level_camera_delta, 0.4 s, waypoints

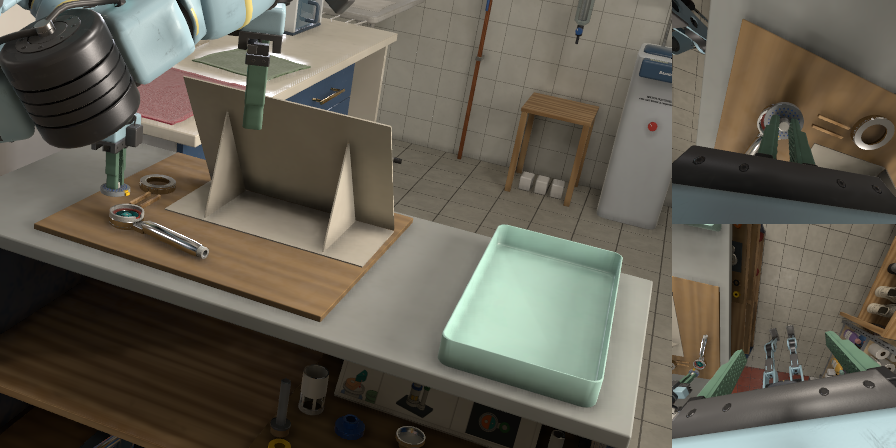R -55 308 1015, 0 100 0, 5 0 -100, 110. L -330 663 1579, 1 100 -2, 22 2 98, 14. Base. Camera 754, 5 40 91, 99 -13 0

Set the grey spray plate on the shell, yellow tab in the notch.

R500500500 L503500492500509500494
